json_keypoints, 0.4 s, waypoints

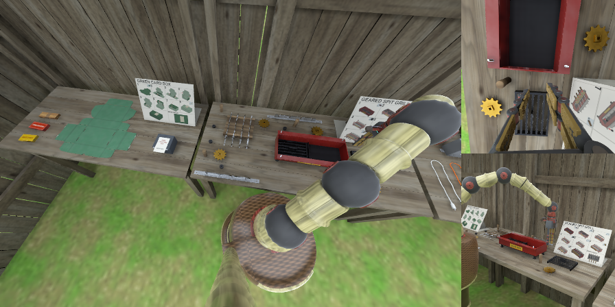R 345 -653 140, 0 1 -100, 97 -23 0, 40. Base. Camera 39 171 919, 46 -8 -88, -18 -98 0
{"arm": {"points": [345.4, -654.8, 260.1, 316.2, -646.6, 140.2, 374.4, -660.3, 140.0]}, "base": [0.0, 0.0, 0.000]}

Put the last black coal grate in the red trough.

{"arm": {"points": [294.7, -780.8, 233.2, 266.0, -770.5, 113.3, 322.5, -790.1, 113.0]}}
